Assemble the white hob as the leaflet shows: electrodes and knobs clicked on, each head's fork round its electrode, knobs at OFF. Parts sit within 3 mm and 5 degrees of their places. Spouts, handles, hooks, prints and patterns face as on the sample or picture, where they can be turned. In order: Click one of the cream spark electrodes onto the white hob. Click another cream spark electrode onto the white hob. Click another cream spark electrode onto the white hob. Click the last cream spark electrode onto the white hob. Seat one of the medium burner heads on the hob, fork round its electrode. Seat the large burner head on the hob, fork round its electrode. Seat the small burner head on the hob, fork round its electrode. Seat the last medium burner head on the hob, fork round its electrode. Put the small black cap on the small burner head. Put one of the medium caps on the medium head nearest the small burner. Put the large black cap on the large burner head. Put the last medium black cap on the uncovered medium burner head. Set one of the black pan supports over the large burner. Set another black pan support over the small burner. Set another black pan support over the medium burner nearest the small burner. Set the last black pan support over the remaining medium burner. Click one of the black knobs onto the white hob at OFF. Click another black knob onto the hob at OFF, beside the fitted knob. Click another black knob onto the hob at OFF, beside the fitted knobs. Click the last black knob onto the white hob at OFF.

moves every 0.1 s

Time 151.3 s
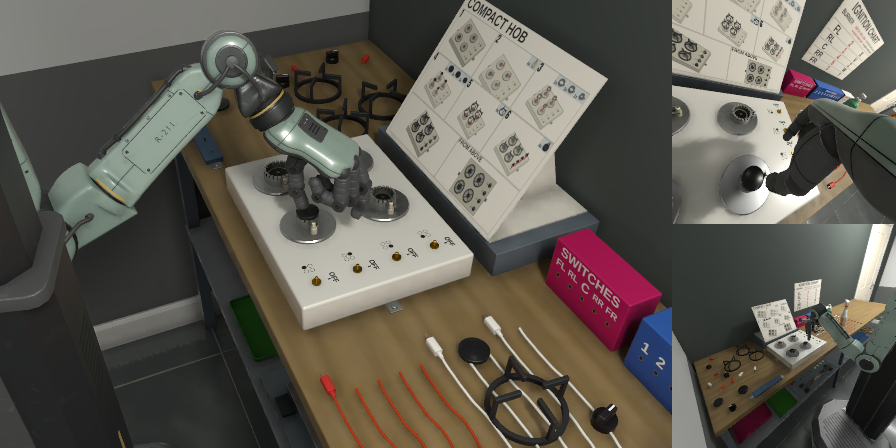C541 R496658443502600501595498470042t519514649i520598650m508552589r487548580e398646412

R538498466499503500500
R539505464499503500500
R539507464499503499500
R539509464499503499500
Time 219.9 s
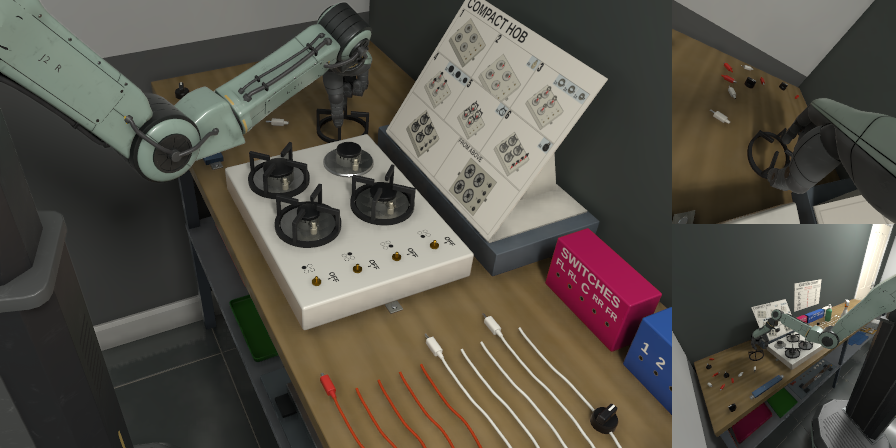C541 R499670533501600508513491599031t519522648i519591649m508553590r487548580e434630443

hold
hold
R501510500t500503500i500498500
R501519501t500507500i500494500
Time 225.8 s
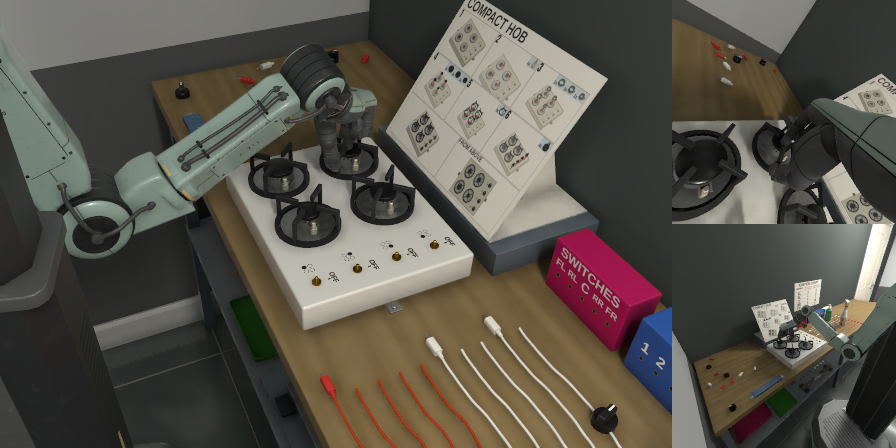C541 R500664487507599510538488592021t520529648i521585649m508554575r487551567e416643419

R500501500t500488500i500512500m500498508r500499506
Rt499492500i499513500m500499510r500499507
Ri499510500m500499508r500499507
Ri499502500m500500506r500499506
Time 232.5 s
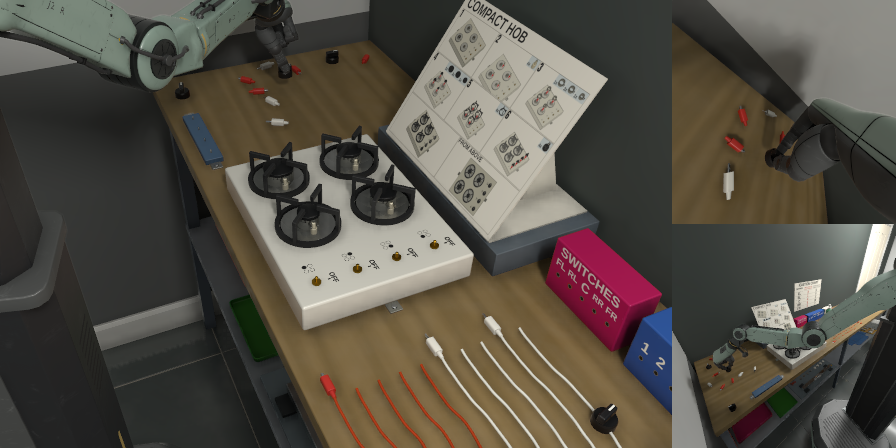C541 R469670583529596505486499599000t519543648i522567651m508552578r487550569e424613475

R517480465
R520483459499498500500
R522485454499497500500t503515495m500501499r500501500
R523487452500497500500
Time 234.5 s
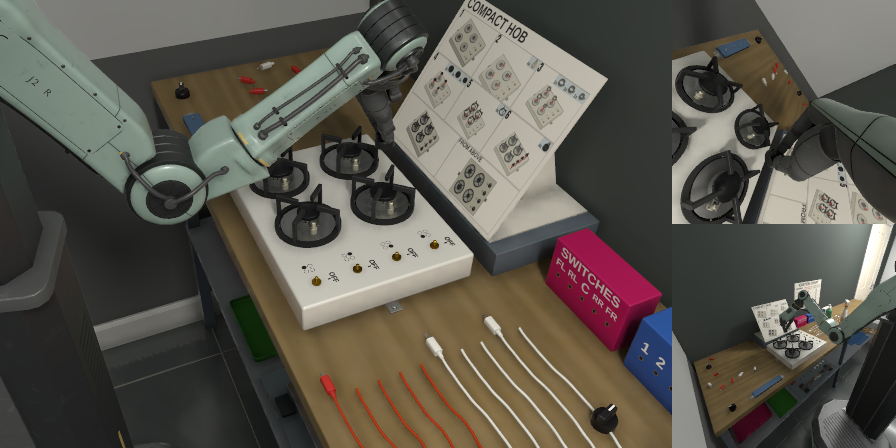C541 R516649481529595512466498594000t519543648i522567651m508554576r487551568e441632424

R524501451500498501500
R523503452500497501500
R523506452499497500500
R522513454499498499500
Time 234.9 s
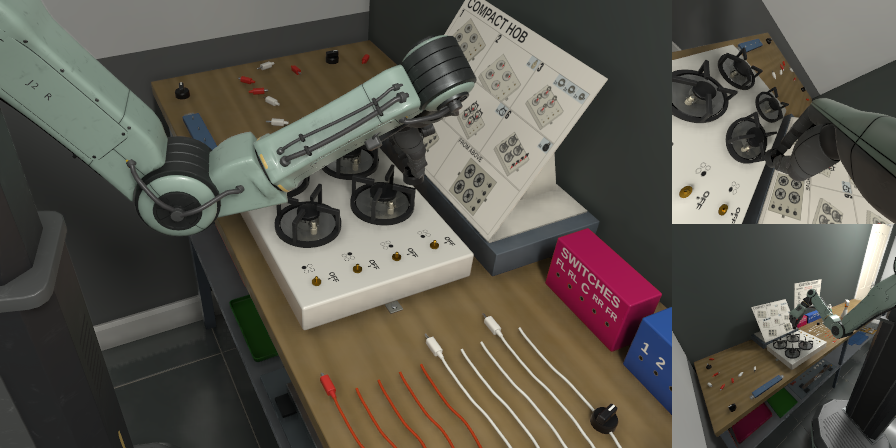C541 R527651457528595514462498593000t519543648i522567651m508554576r487551568e448629415

R520519457499498500500
R517520463500498500500
R514517471t504515496
R509512481
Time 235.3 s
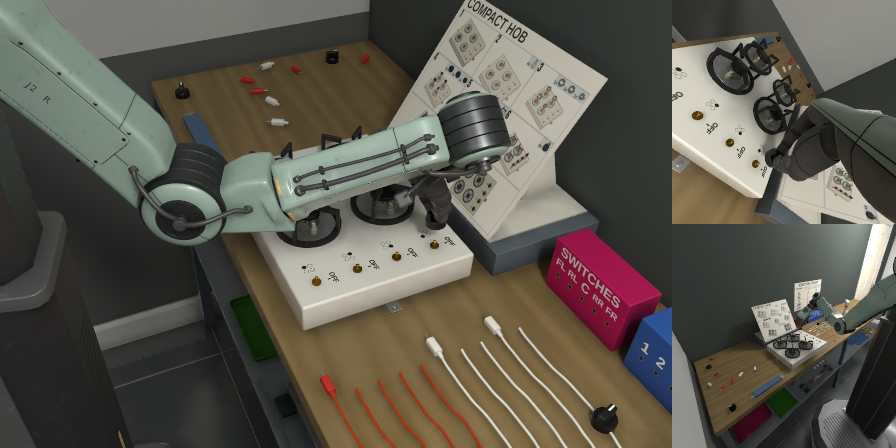C541 R534659441527595515460497592000t519543649i522567651m508554576r487551568e452626408

R504506491499500500500
R501502498
R500500500
hold
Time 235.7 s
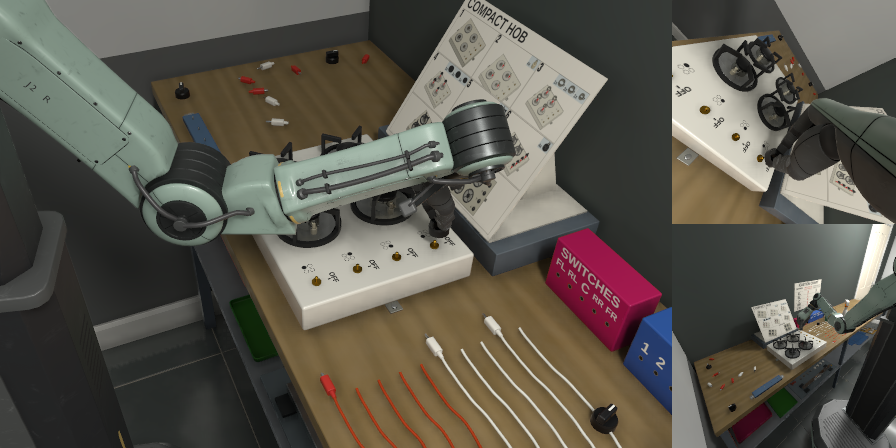C541 R535660440527595514460498592000t519543649i522567651m508554576r487551568e453626407

hold
hold
R499502499501501501500
R499505498503503502500
R499509498504503502500
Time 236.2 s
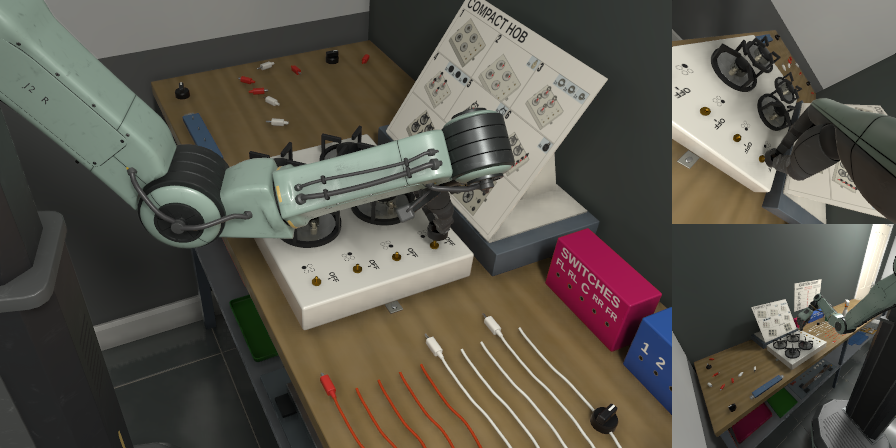C541 R534662440526595516462495592000t519543649i522567651m508554576r487551568e452626406

R499512498503502502500
R499512499
R499510500
R499507500
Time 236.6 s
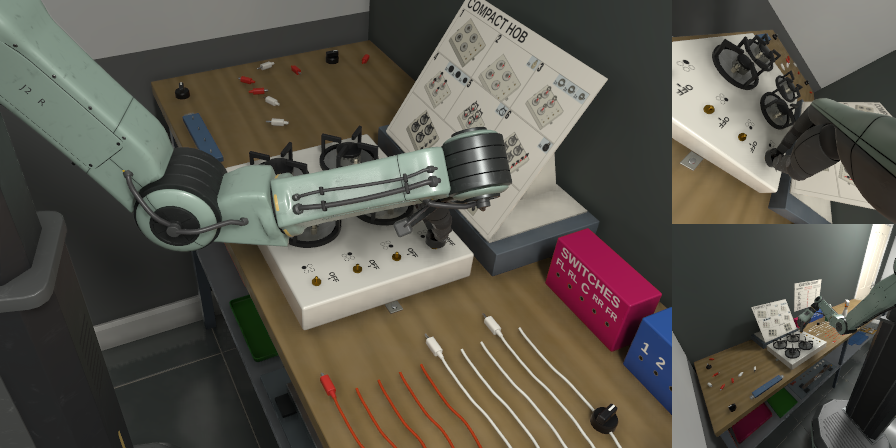C541 R534665439525595518464492593000t519543649i522567651m508554576r487551568e451627405

R500508501
R500508501
hold
hold
R500506501
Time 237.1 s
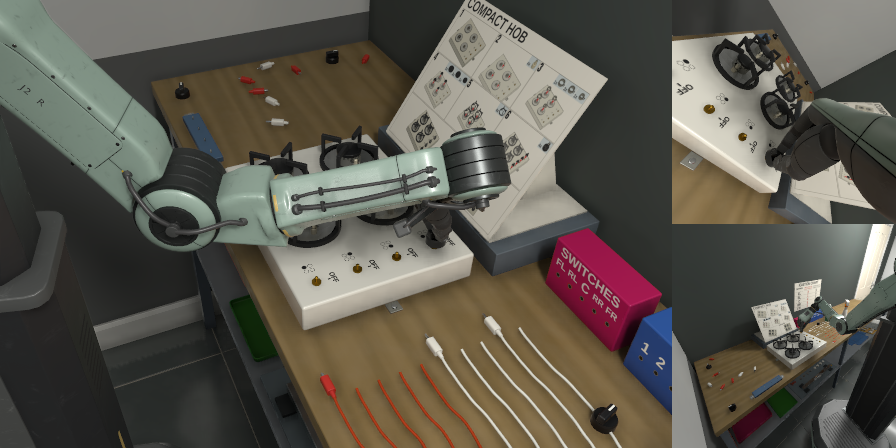C541 R534665439525595518464492593000t518543649i522567651m508554576r487551568e451627405

R500504501
R500499501
R499494500
R500489500
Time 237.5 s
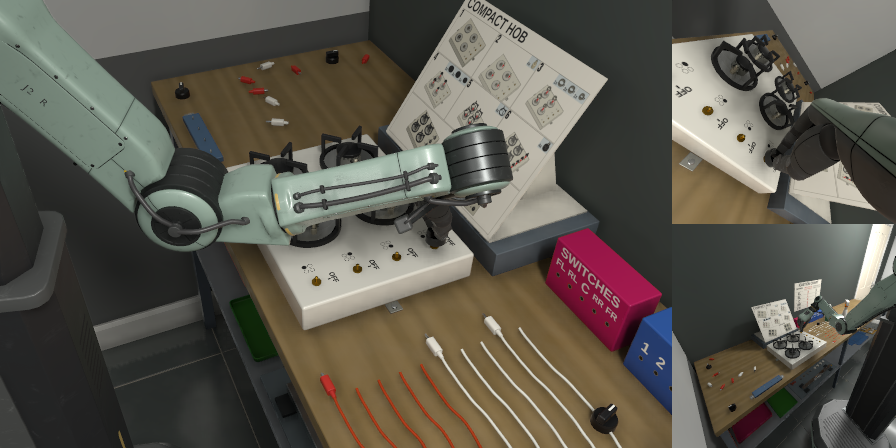C541 R534664439525595518464492593000t519543649i522567651m508554576r487551568e451627405

R500488500
R499491500
R500495501
R500498501
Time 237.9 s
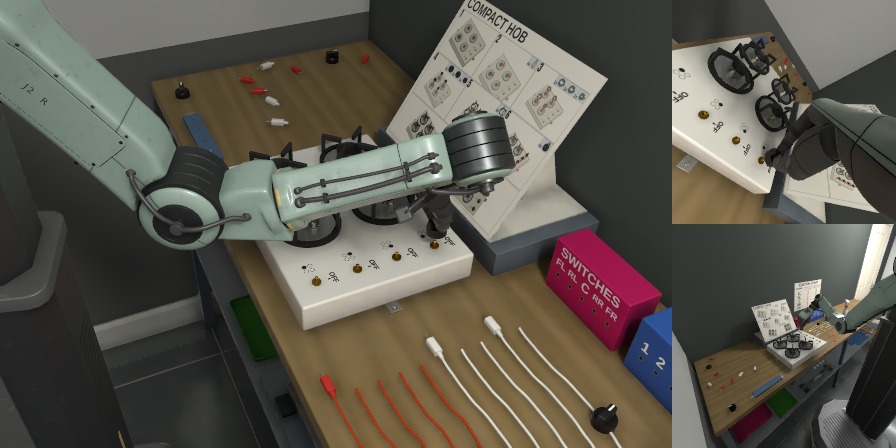C541 R534660440525595518463492593000t519543649i522567651m508554576r487551568e452626406

R500499500
hold
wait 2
R500504500501501500500
R500508500
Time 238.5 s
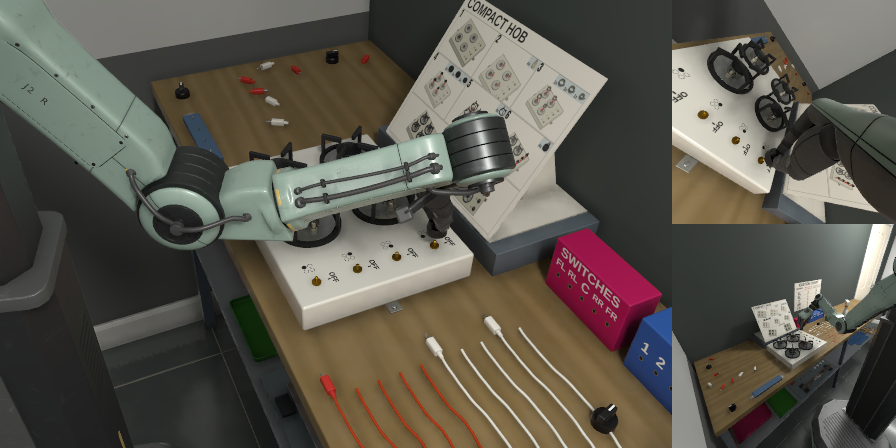C541 R534661439525595518464492593000t519543649i522567651m508554576r487551568e452626405

R499511500501501500500
R499512500
R500511500
R500507500
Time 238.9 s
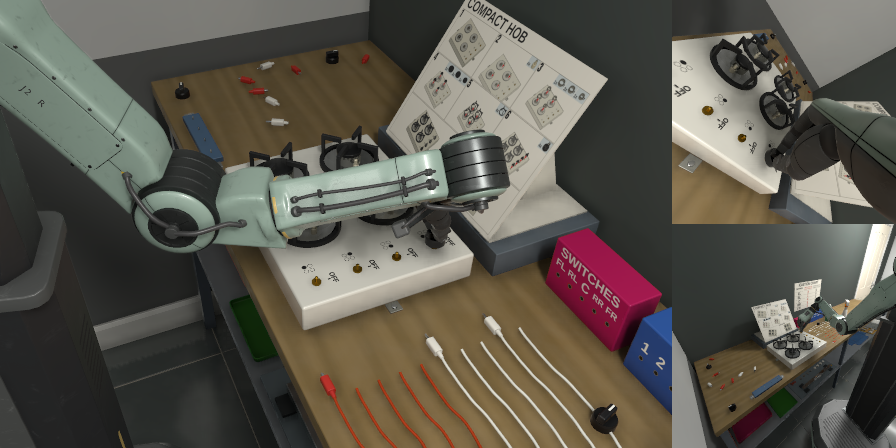C541 R534666440525595519465491593000t519543649i522567651m508554576r487551568e451627405

R500504499
R500502499
hold
hold
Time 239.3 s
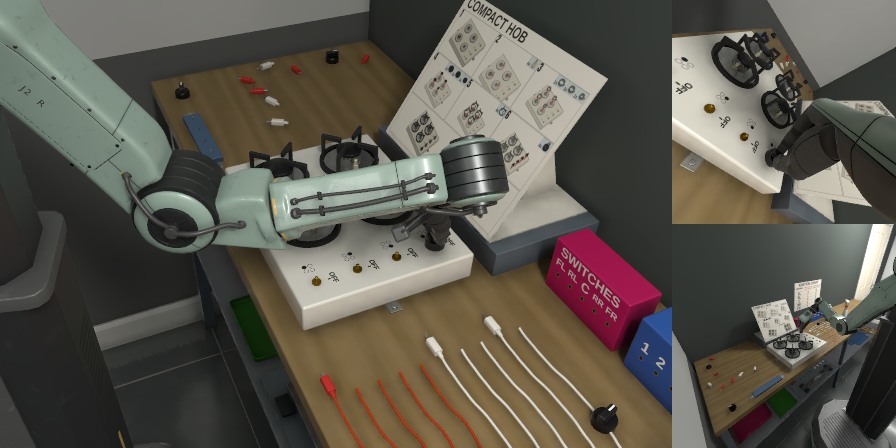C541 R534667440525595519465491593000t519543649i522567651m508554576r487551568e451627405

R500503500
R500505500
R499509499
R499514500
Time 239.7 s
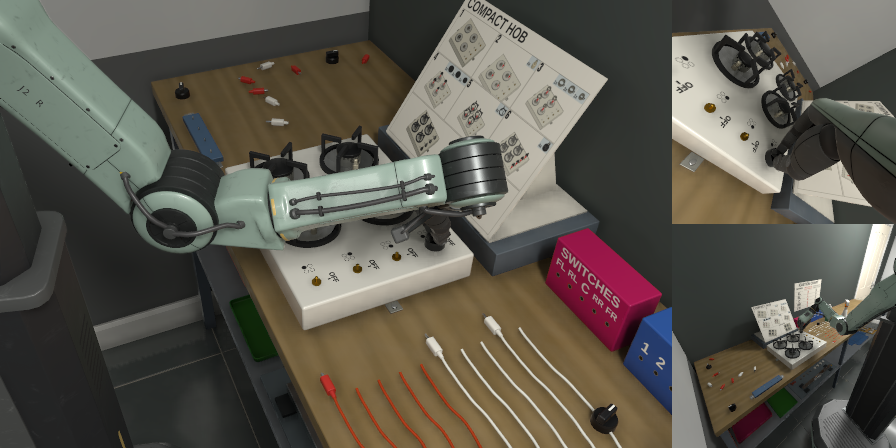C541 R534667439526595519465491593000t519543649i522567651m508554576r487551568e450627405

R500518500t502515495
R500519500
R500520500
R500519501
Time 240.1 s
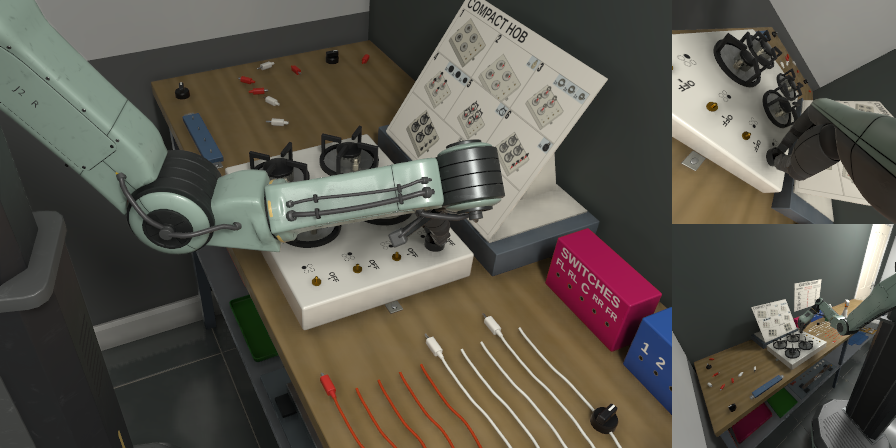C541 R534668439527594520465491593000t518545648i521569651m508554576r487551568e450627405

R500513501
R500506501
R500501501
R500497501
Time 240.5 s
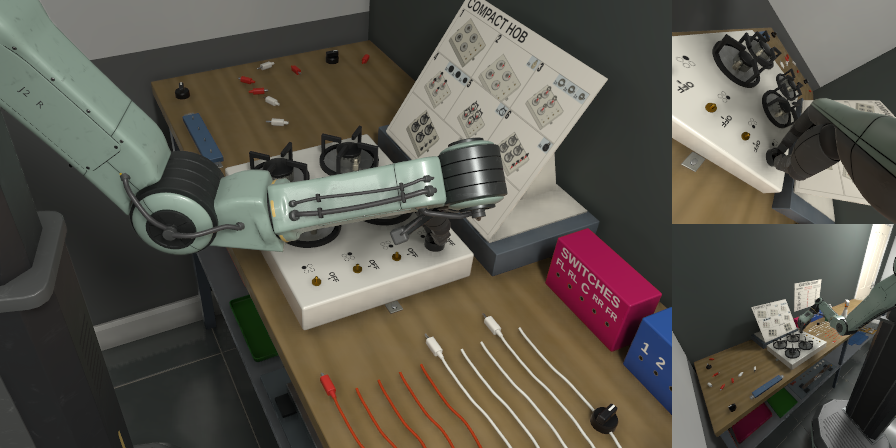C541 R534667439525595519465491593000t518544648i521568651m508554576r487551568e450628405

R500496500
R500495500
hold
hold
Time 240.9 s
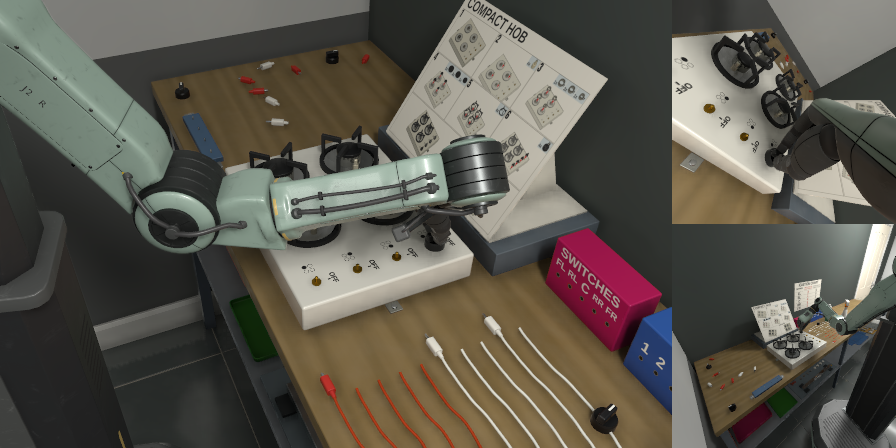C541 R534667440525595519465491593000t519544648i522568651m508554576r487551568e451627405

hold
Rt501508498i501492498
Rt499500500i500501500
Rt500499500
hold
R499499499i500500499
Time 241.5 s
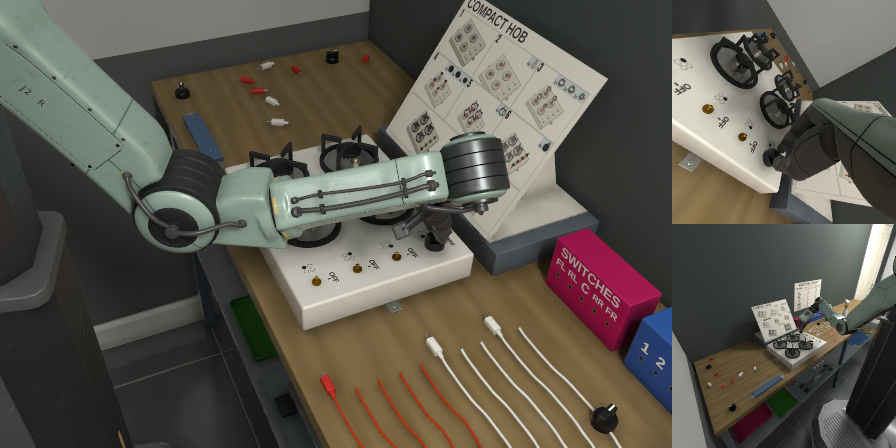C541 R534666440525595519465491593001t519542649i521570651m508554576r487551568e451627405

Rt500499500i500501500
Rt500495500i499505500m500500501r500500501
Rt501492500i499510499m500501504r500498505
Ri499507499m500499508r500499506
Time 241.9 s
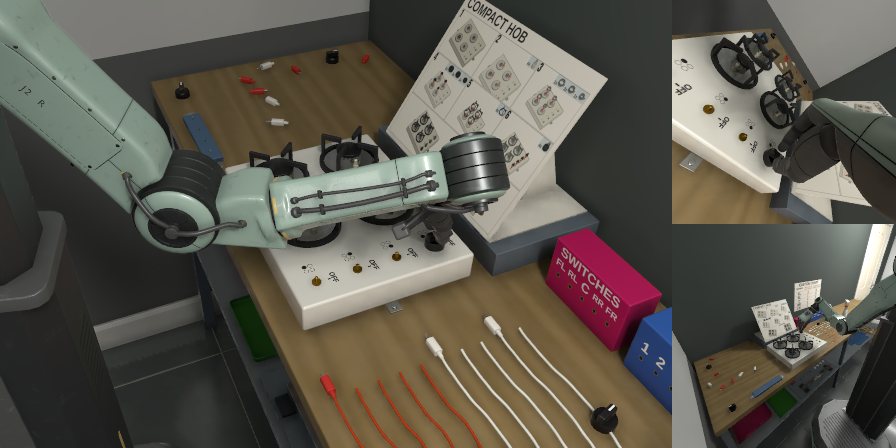C541 R534666439525595519465491593007t519538649i521574651m508554577r487551569e451627405

Rt501497500m500496507r500499506
Rm500499507r500499506
Ri500499500m500500506r500498505
Rr500499504
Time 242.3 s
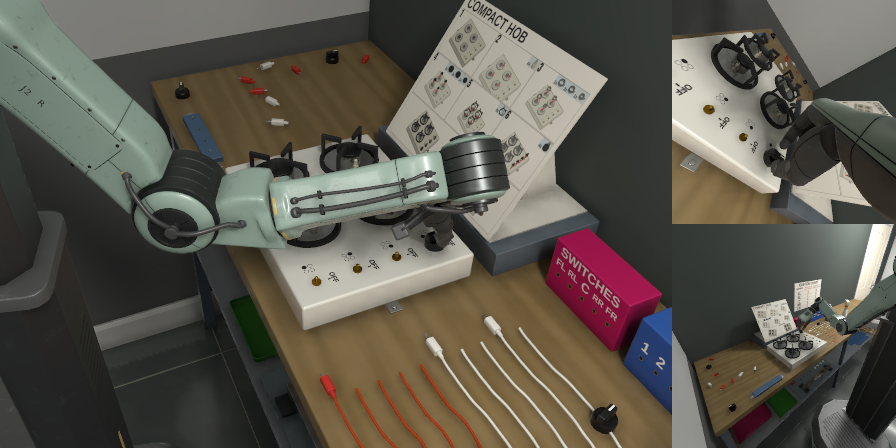C541 R534666439525595519465491593011t520535649i521578650m508552587r487549578e451627405

hold
hold
R500498500t500496500i500504500
R500496500500501500500t500495500i499505500
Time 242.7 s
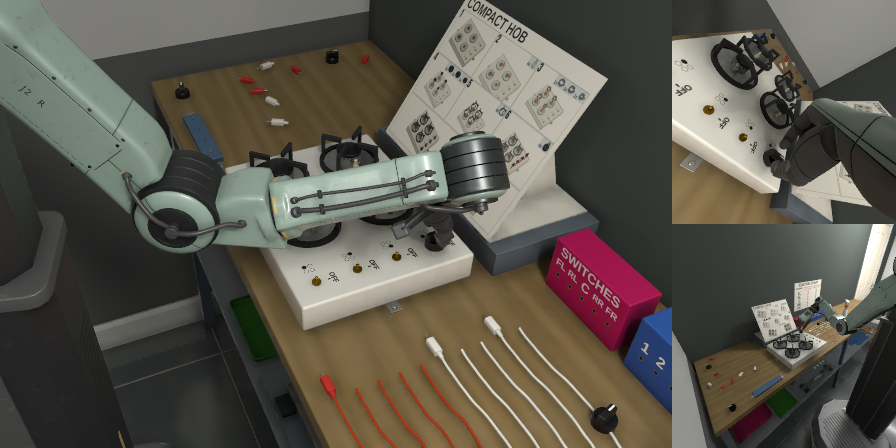C541 R534665439525595519465491593014t520533649i521579650m508552589r487549579e451627405

R502492497500504501500
R504489494500507502500
R507488491499511502500
R509490488498515503500
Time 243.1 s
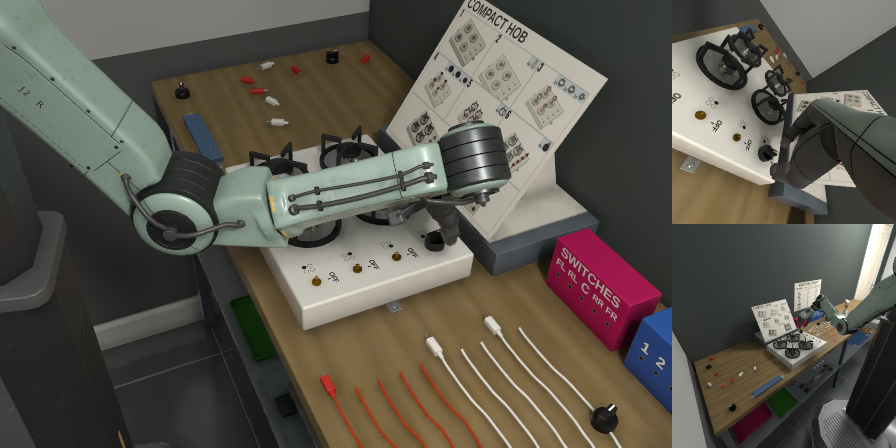C541 R536661437525596515475491596018t519530649i520582650m508553589r487549579e451627404

R510494486499517504500
R511497486499518503500
R511500486499518503500
R511502485499518504500
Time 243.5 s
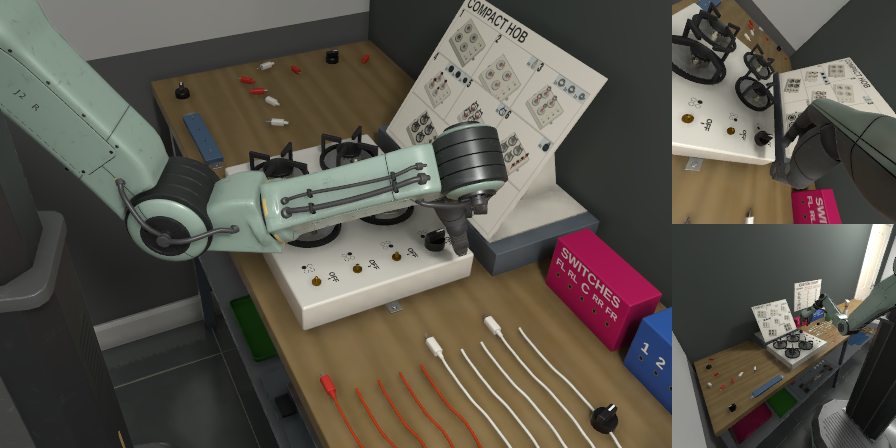C541 R541660430522597507503492600018t519530649i520582650m508553589r487549579e450628402

R511503485500518504500
R511504486500518503500
R511504486500518503500
R511503485500518503500
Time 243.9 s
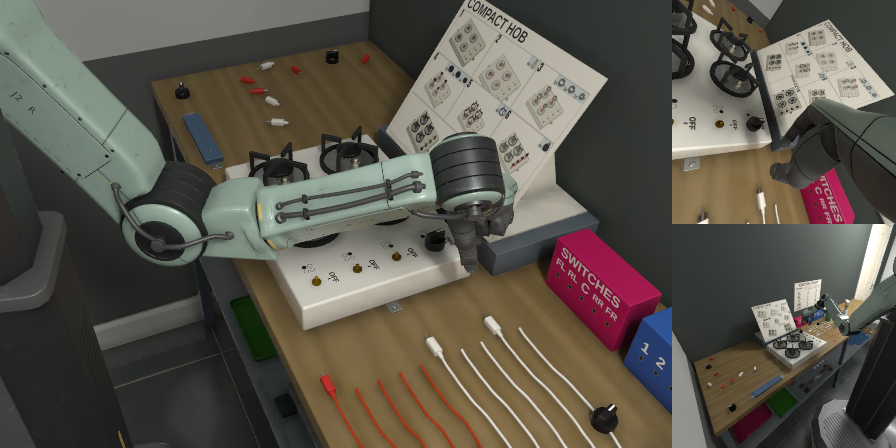C541 R546662422516599502534493594018t519530649i520582650m508553589r487549579e449628401

R511503485500518503500
R511504485501518503500
R510504485501518503500
R510504485501518503500
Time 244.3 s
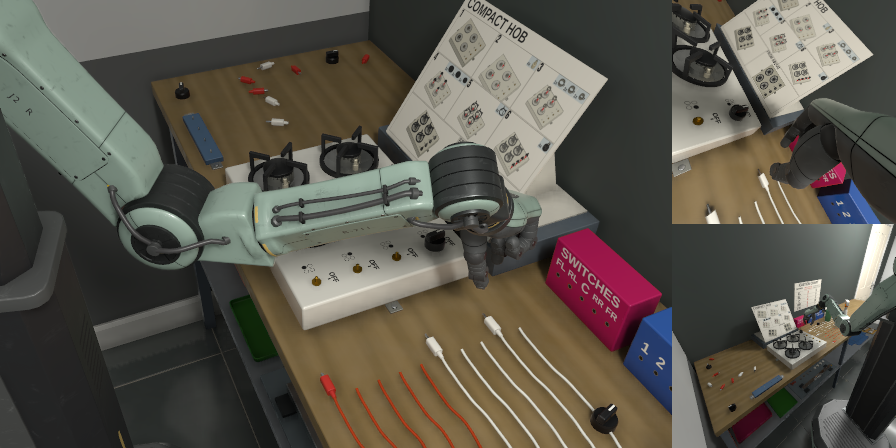C541 R551663415511599499559494580018t519530649i520582650m508553589r487549579e448629400

R511504485502518503500
R511503485502518503500
R511503485502518503500
R511503484502518502500
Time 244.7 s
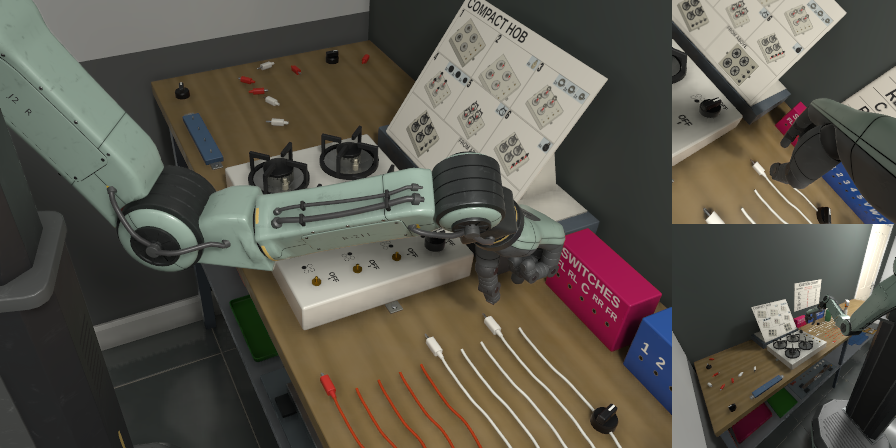C541 R555665409506600501578495563018t519530649i520582650m508553589r487549579e448629399

R511504484502518502500
R511504485502518502500
R511503485503518502500
R511503485503518501500
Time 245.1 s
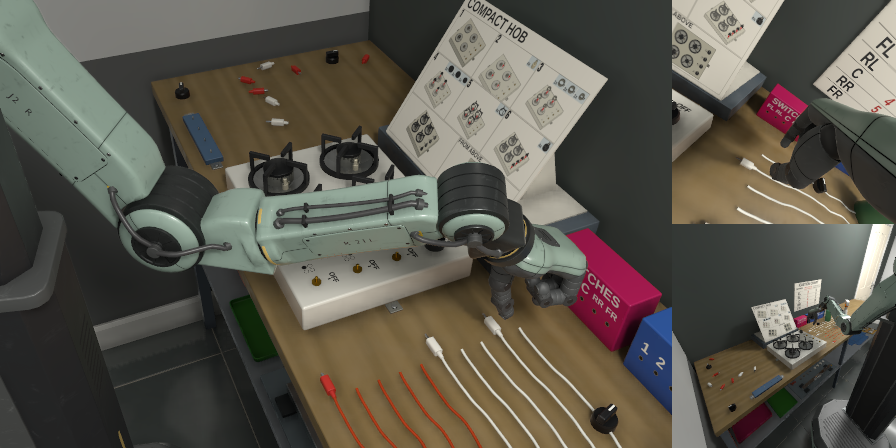C541 R560667402502600505594496535018t519530649i520582650m508553589r487549579e449628398

R511504484503518501500
R510504484503518501500
R510503484503518501500
R510503484503518501500
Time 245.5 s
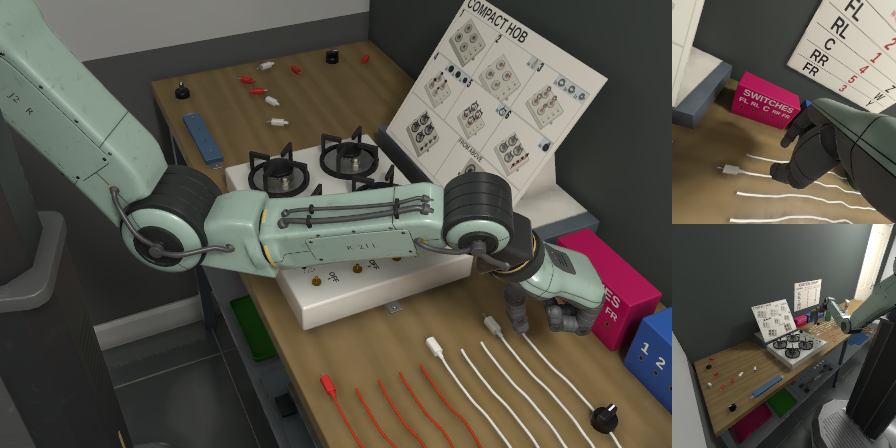C541 R564669395502600509599497511018t519530649i520582650m508553589r487549579e450627397

R511503484503518500500
R510504484503517500500
R509504485503517500500
R510504485503518500500
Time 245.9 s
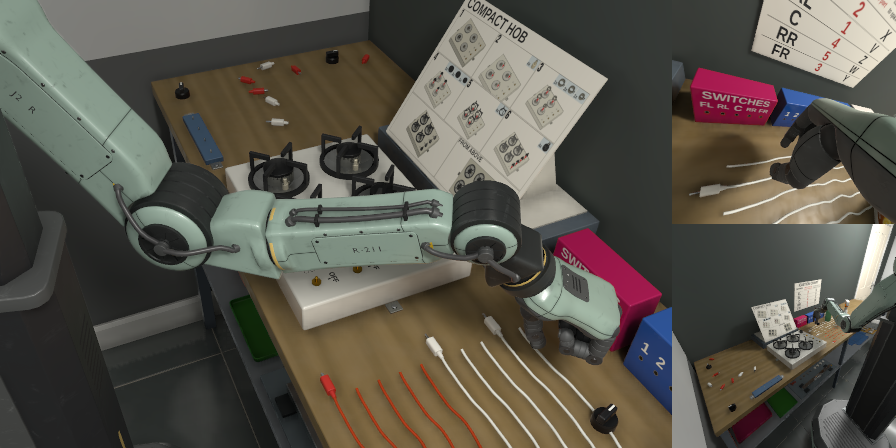C541 R569671388505599514598498480018t519530649i520582650m508553589r487549579e452626396

R510504485503518500500
R510503484503518499500
R509504484503518499500
R510504485503518498500
